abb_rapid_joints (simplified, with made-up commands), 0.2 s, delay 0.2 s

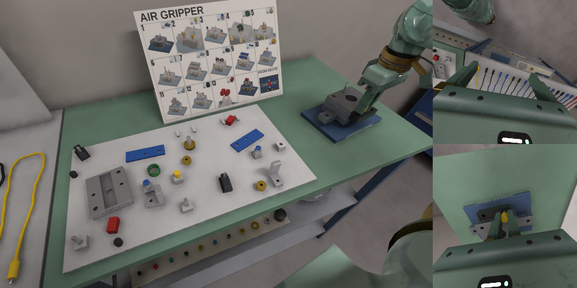R joints 119 97 -106 95 125 -112 35, 364 -593 951, 2 1 -100, 1 100 1, 13. L joints 38 147 -23 130 164 -87 32, 268 411 1124, 0 0 -100, 0 100 0, 110. Torso joints 278. Base. Head -29 49. Camera 159 -37 1310, 58 -32 -75, -48 -88 0
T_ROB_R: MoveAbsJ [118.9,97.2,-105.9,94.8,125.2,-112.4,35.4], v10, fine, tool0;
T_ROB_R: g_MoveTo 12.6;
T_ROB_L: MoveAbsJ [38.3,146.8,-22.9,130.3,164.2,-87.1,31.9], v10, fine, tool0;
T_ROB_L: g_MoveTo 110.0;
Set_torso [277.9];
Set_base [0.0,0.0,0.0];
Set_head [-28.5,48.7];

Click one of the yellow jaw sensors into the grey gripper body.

T_ROB_R: MoveAbsJ [118.8,97.2,-105.6,95.0,125.5,-113.0,35.8], v10, fine, tool0;
T_ROB_R: g_MoveTo 0.0;
